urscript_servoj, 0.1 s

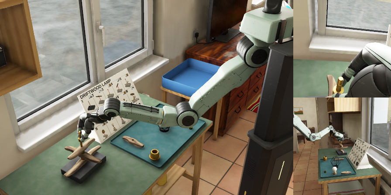R joints -64 36 71 -24 -70 73, 469 662 197, 0 43 -90, 100 1 0, 6, tips 20 39 148, 21 74 149, 8 54 76, -14 52 67. Torso joints 703. Base. Camera -765 1050 1196, 72 -45 -53, -53 -85 0
servoj([-1.1146, 0.6256, 1.2479, -0.4194, -1.2250, 1.2692])
rq_move(242)
set_thumb([0.020, 0.039, 0.148])
set_index([0.021, 0.074, 0.149])
set_middle([0.008, 0.054, 0.076])
set_ring([-0.014, 0.052, 0.067])
set_torso([0.703])
set_base([0.000, 0.000, 0.0000])

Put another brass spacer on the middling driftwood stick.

servoj([-1.1148, 0.6115, 1.1937, -0.4327, -1.1596, 1.3020])
rq_move(255)
set_thumb([0.021, 0.045, 0.146])
set_index([0.022, 0.067, 0.147])
